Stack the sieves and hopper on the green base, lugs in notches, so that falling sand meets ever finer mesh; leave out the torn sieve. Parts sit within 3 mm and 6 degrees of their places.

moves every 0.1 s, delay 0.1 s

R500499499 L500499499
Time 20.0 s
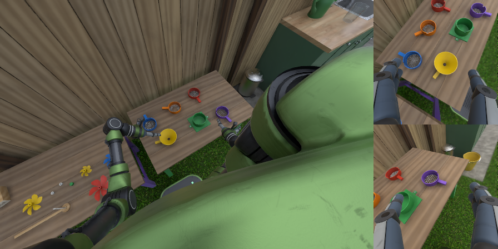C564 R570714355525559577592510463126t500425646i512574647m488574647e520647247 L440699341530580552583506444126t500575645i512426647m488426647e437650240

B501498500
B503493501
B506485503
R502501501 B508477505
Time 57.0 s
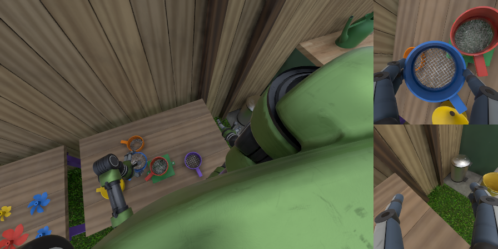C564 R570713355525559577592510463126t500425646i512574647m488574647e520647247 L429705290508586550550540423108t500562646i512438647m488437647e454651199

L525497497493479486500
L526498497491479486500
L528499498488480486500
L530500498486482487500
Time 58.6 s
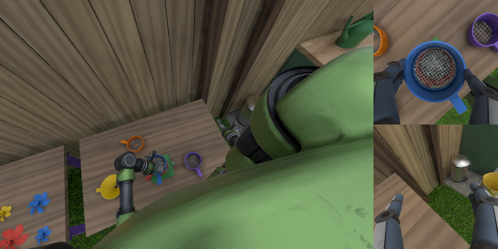C564 R570714355525559577592510463126t500425646i512574647m488574647e520647247 L456709288514595528590500456108t500562646i512438647m488437647e449650196

L501512499505502497500
L501513499504501497500
L501512499503501498500
L500510499
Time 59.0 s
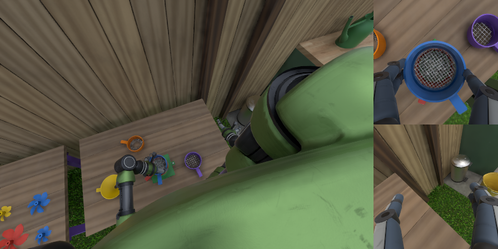C564 R570713355525559577592510463126t500425646i512574647m488574647e520647247 L456713288517593532589499455108t500562646i512438647m488437647e450650195

L500508498
L499505498
L499504498
L500504499499500501500
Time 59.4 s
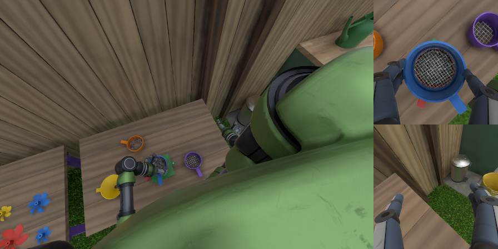C564 R570714355525559577592510463126t500425646i512574647m488574647e520647247 L456715288518593533589499454108t500562646i512438647m488437647e451650195

L501505501496500502500
L502505503494500503500
L502504503494500503500
L501502502
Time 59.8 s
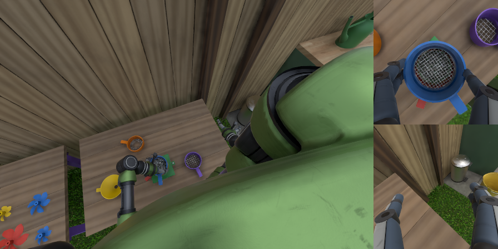C564 R570713355525559577592510463126t500425646i512574647m488574647e520647247 L456716288515595529589499454108t500562646i512438647m488437647e449651197

hold
hold
hold
hold
Lt500495501i500505501m500506501
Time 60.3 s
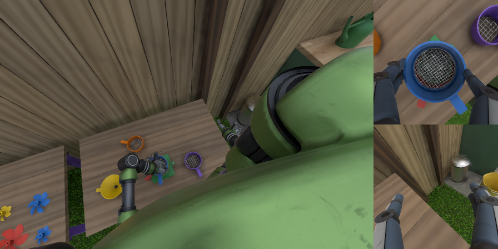C564 R570714355525559577592510463126t500425646i512574647m488574647e520647247 L456717289514595527589500454108t500563646i512438647m488437647e449651198

L500499499t500498500i500502500m500502500
Lt500501500i500499500m500499500
L500497499t500502500i500498500m500498500
L500491500t500503500i500496500m500497500
L500482500t500504500i500496500m500496500
L501471500t500509500i500491500m500492500
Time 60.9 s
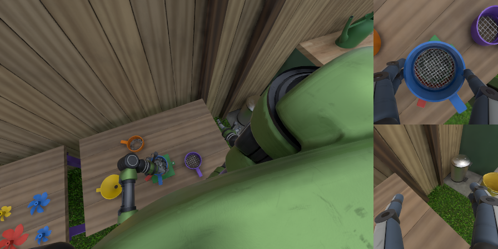C564 R570713355525559577592510463126t500425646i512574647m488574647e520647247 L456715288515595527589499454114t500566646i512435647m488434647e449651198

L502461500t500508500m500493500
L506450500t500506500m500495500
L512443502501501500500i500498500
L528450505502501499500t500501500
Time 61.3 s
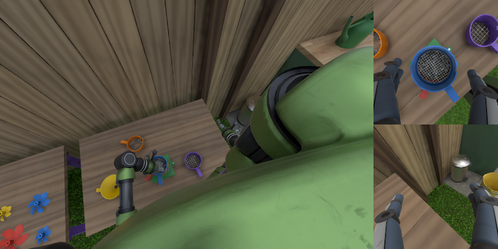C564 R570714355525559577592510463126t500425646i512574647m488574647e520647247 L457703289514595527589500454126t500574646i512427647m488426647e449651197

L544466508
L556491510502501499500
L561512511502502498500
L562528511502502498500
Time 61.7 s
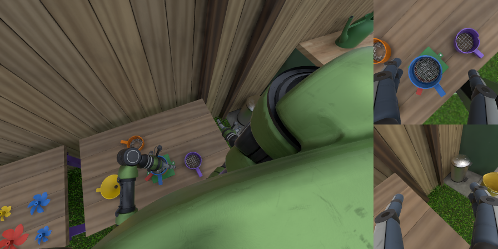C564 R570713355525559577592510463126t500425646i512574647m488574647e520647247 L470693291515595529589500454126t500575646i512426647m488426647e444651198

L560537511502502498500
L559541511
L559542511503501499500
L558542511503501498500
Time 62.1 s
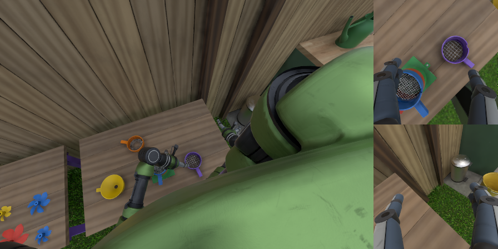C564 R570713355525559576592510463126t500425646i512574647m488574647e520647247 L488704295517594530588500452126t500575646i512426647m488426647e441652205

L555540510
L546535508
L537528507501501499500
L523518504
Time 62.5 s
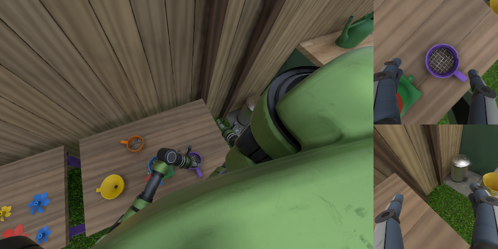C564 R570714355525560576592510463126t500425646i512574647m488574647e519647247 L505716298518593532587500451126t500575646i512426647m488426647e443653213

hold
L504503500
hold
hold
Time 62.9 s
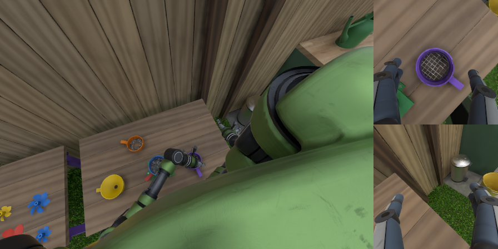C564 R570714355525559577592510463126t500425646i512574647m488574647e519647247 L509719299518593532587500451126t500575646i512426647m488426647e444653215

L500508499
L501517500501500500500
L501528500
L501534499
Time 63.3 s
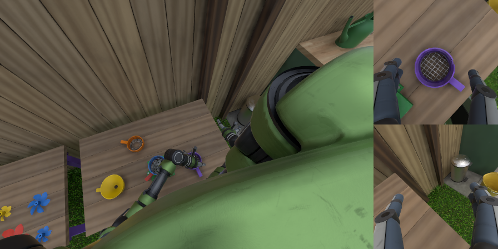C564 R570714355525559577592510463126t500425646i512574647m488574647e519647247 L509723299519593533587500451126t500575646i512426647m488426647e444653216

L500534499
L500530499
L500525499
L499520499
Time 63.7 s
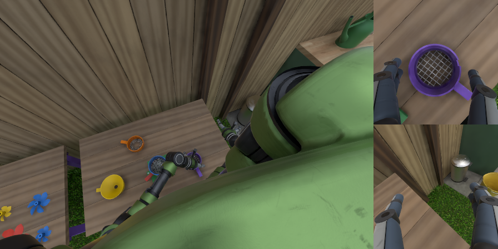C564 R570714355525559576592510463126t500425646i512574647m488574647e519647247 L510733299519593533587500451126t500575646i512426647m488426647e446653218

L499513499
hold
hold
hold
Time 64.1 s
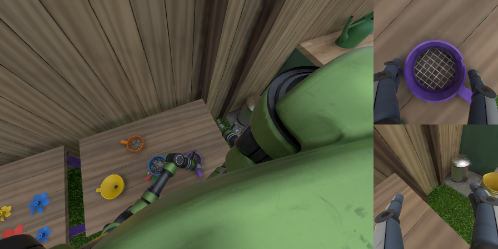C564 R570714355525559577592510463126t500425646i512574647m488574647e519647247 L509737299519593533587500451126t500575646i512426647m488426647e446653219

hold
Lt500492500i500509500m500508500
Lt500488500i500512500m500512500
Lt500489500i500511500m500511500
Lt500490499i500510499m500510499
Lt500494500i500506500m500502500
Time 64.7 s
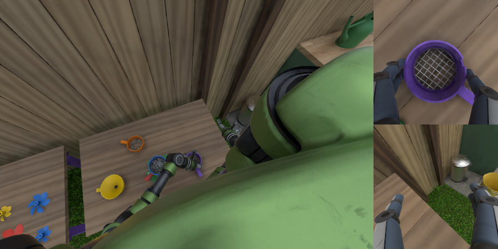C564 R570714355525559577592510463126t500425646i512574647m488574647e519647247 L509737299518593533587500451110t500564646i512437647m488437647e446653219

Lt500498501i500501501
Lt500494503i500503502m500504502
Lt500492503i500506502m500507502
L500495499t500492502
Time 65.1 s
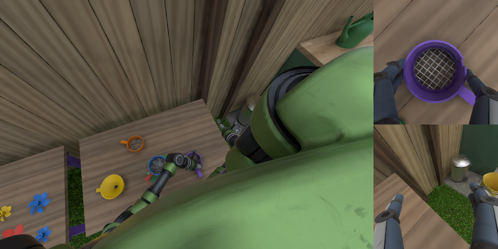C564 R570714355525559577592510463126t500425646i512574647m488574647e519647247 L509737299518593533587500451109t500563646i512437647m488437647e446653219

L500485499t500492501i500508501m500508501
L500471499500498500500
L499457499500494500500i500507501
L494445498500489500500
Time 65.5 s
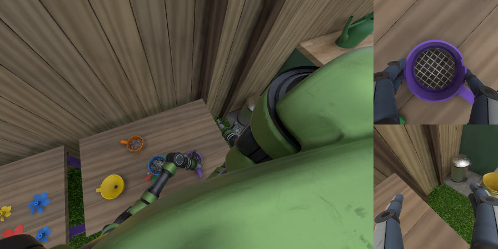C564 R570714355525559576592510463126t500425646i512574647m488574647e519647247 L509732299518593533587500451107t500563646i512439647m488439647e445653216

L487437496500484500500
L475435494500481500500
L461440491500479500500
L448451488500478500500
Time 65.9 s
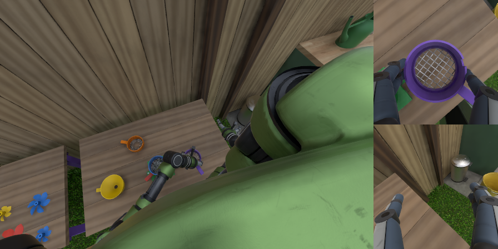C564 R570714355525559577592510463126t500425646i512574647m488574647e519647247 L505713298513593535594500466107t500563646i512439647m488439647e440652207

L438464486500477500500
L432475484500477500500
L428484484500477500500
L428491484500478500500
